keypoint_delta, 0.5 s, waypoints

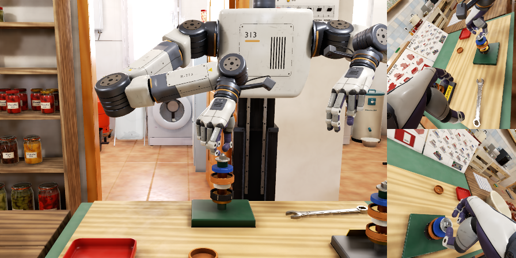R 66 253 936, 0 100 0, -49 0 -87, 14, tips 17 26 106, 17 68 108, 6 43 75, -10 40 66, -21 39 60. L 361 178 958, 0 100 0, 69 0 72, 77, tips 15 -1 124, 24 -92 125, 6 -93 125, -10 -40 66, -22 -39 60. Base. Camera 423, 0 20 98, 100 0 0

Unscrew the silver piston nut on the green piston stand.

R502517501498501496503501504t500500500i500500499m500500500r500500500l501500500 L500500500504499503498499497t500500500i500500500m500500500r500500500l500500500 B500500500
